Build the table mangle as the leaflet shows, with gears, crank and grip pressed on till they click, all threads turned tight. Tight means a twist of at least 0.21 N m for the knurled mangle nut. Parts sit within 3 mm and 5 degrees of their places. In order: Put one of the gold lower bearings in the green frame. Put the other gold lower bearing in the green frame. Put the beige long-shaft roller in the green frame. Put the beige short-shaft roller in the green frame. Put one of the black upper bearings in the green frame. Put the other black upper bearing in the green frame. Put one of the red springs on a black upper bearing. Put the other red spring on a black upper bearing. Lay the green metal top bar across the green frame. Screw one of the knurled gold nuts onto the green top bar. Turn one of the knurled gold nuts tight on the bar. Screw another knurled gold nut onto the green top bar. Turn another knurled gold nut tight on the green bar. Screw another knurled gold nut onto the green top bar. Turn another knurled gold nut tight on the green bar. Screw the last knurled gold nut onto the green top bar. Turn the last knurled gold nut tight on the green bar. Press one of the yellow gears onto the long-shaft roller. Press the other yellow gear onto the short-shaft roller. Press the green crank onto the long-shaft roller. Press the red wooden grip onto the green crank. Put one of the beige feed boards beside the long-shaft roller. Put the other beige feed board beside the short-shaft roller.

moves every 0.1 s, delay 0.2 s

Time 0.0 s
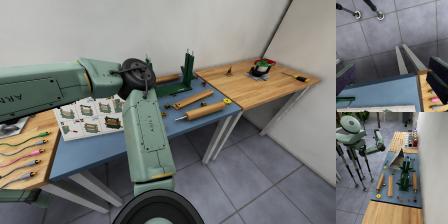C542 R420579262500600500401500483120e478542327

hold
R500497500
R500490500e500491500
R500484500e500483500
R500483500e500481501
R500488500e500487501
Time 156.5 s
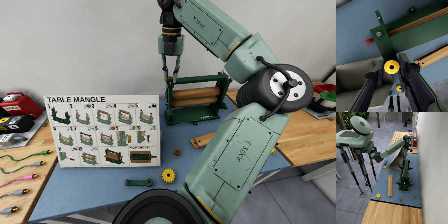C542 R505558367500600500598500478025e555536302

hold
hold
R500500500500479500500
R500500500500458500500e500508506
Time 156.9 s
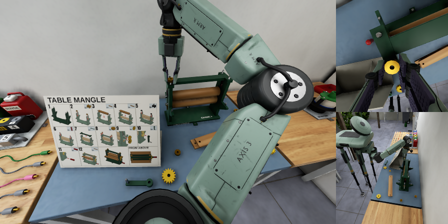C542 R505558367500600500598500478025e555536302

R500500500500450500500e500504503
R500500500500450500500e500501501
R500499500500451500500e500500500
R500500500500449500500e500500500
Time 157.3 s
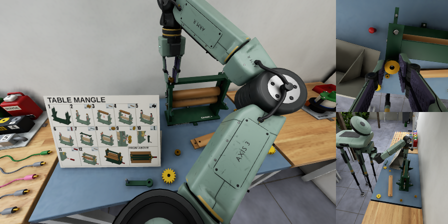C542 R505558367499600500589501546025e555539304

R501500500500450500500e500500500
R501500500500451500500e500500500
R501500500501450500500e500499500
R501500501501453500500e501500499
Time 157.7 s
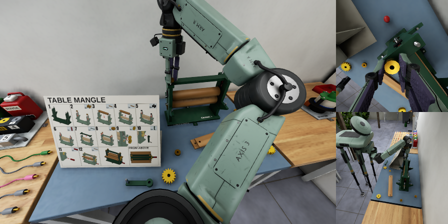C542 R505558367499600499532501595025e555539304

R501503500500470500500
R501505500500493500500
R501504501500520500500
R501502501500541499500
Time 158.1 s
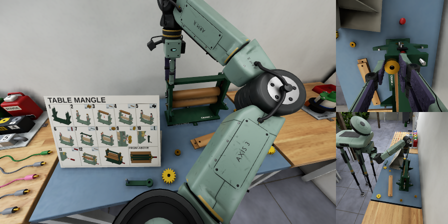C542 R505559366499600500489500599025e556540304

R501502501500549499500
R501502501500551500500
R501502501500551500500
R501501500499551500500e498489492
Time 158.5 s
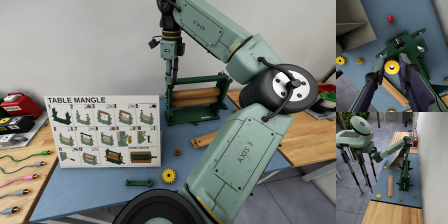C542 R505559367499600500553500585025e555534300

R501501500499552500500e499494495
R501501500499551500500e500501501
R501501500499551500500e500500500
R501501500499550500500e500501501
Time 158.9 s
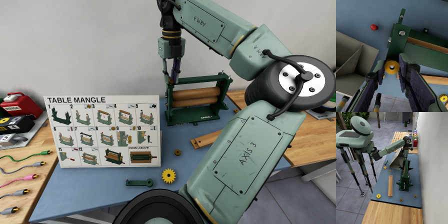C542 R505559367500600500597500524025e555531298

R501501500500550500500e500498499
R500501500500551500500e501501500
R500501500499550500500e500501501
R500501500499550501500e501503501
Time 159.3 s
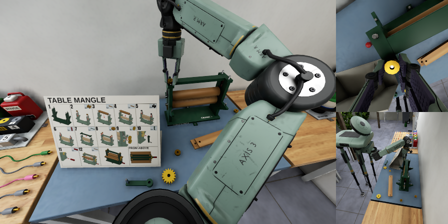C542 R505560367500600500587500451025e555531298

R500501500500549500500e500500499
R500501500500550500500e500501500
R500501500500551500500e500499499
R500501500500549500500e500500500
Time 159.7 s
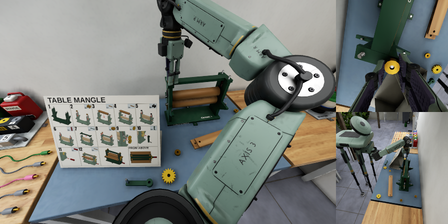C542 R505559366499600500528500404025e555531298

R500501501500550500500
R500501501499547500500
R500501501500528500500
R500501501500510500500
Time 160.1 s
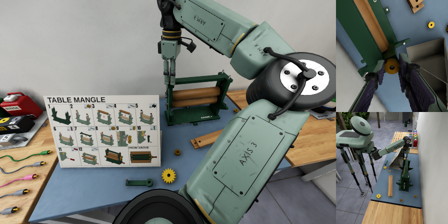C542 R505559366500600500457500410025e554528296

hold
hold
R500501501500501500511
R500501501500498500500
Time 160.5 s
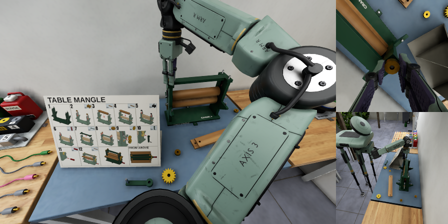C542 R505559366500600500449500414025e553527296

R500501501500478500500
R499500500500458500500e505517512
R500500500500448500500
R500500500500447500500
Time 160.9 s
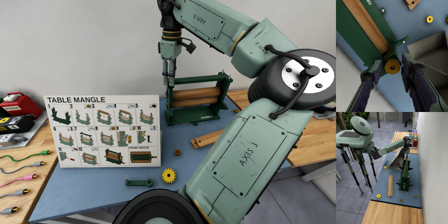C542 R505560366499600500479500402036e555530298

R500500500500447500500
R499500500500447500500
R500500500501447500500
R500500500501446500500e501509506
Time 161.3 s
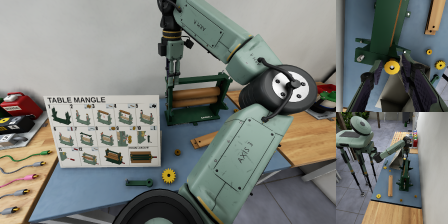C542 R505560366499600500556500417036e556538303

R500500500500447500500e500503503
R500500500500447500500e499500501
R500501500500446500500e500499499
R500500500500447500500e500499499
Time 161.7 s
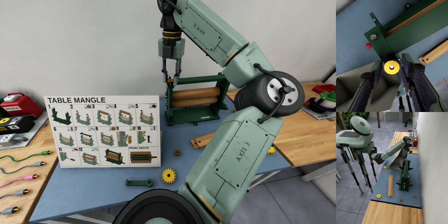C542 R505560367499600500599501484036e556540304

R500500500501448500500e500500500
R500500500501446500500e500501500
R500500500500447500500e500500500
R500500500500447500500e500499500
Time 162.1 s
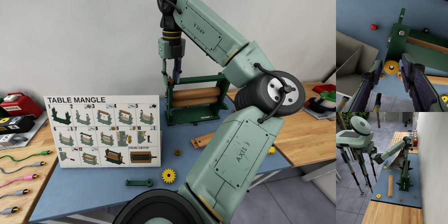C542 R505560367499600500580501560036e556540304

R500500500500446500500e500500500
R500500500500446500500e500500500
R500500500501446500500e500500500
R500500500501447500500e500500500
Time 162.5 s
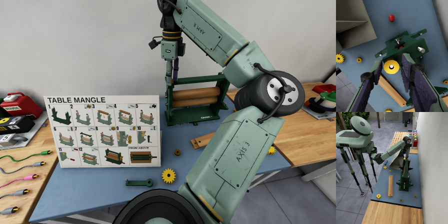C542 R505560366499600500511501599036e556540304

R500500500500448500500e500500500
R500500500500448500500e500499500
R500500500500447500500e500500500
R500500500500446500500e500500500
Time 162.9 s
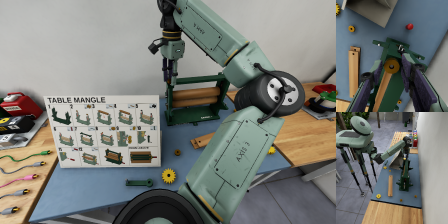C542 R505560366499600500436500577036e556540304

R500500500501446500500e500500500
R500500500501446500500e500500500
R500500500500448500500e499500501
R500500500500450500482e499499500
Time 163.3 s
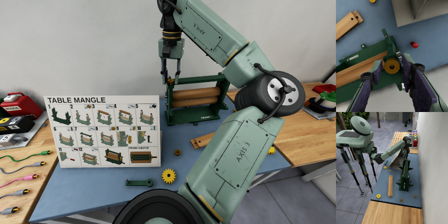C542 R505560366499600500400499507036e556540304

R500500500500468500500
R500500500500491500500
R500500500500519500500
R500500500500543499500
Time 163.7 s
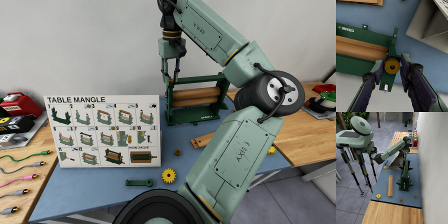C542 R505560366499600500408499460027e556540305

R500500500500552499500e499482488
R500500501500554500500
R500500501500554500490
R500500501500554500500e497489492
